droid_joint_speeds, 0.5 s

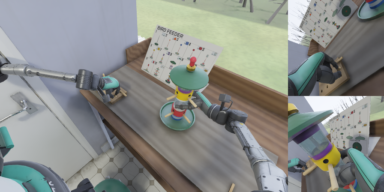R joints 93 21 -128 52 23 53 144, 581 -2 1074, -45 80 -40, 87 49 0, 43, tips 15 16 124, 23 72 124, 6 76 124, -10 43 56, -22 41 51. L joints 72 78 -85 130 38 -70 57, 432 288 1020, 3 23 -97, -100 2 -3, 0, tips 19 -40 124, 19 -62 126, 6 -44 75, -10 -40 66, -21 -39 60. Torso joints 365. Base. Camera 200 -159 1538, 48 47 -74, 69 -73 -1

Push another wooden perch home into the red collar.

[0.00, 0.00, 0.00, 0.00, 0.00, 0.00, 0.00, 0.71, -0.002, 0.000, 0.000, -0.001, -0.002, 0.000, 0.002, 0.001, 0.002, 0.000, 0.000, 0.000, 0.000, 0.000, 0.000, -0.07, 0.48, 0.08, -0.18, 0.92, 1.01, -0.26, 1.00, 0.000, 0.000, 0.000, 0.000, 0.000, 0.000, 0.000, 0.000, 0.000, 0.000, 0.000, 0.000, 0.000, 0.000, 0.000, 0.000, 0.000, 0.000, 0.000]
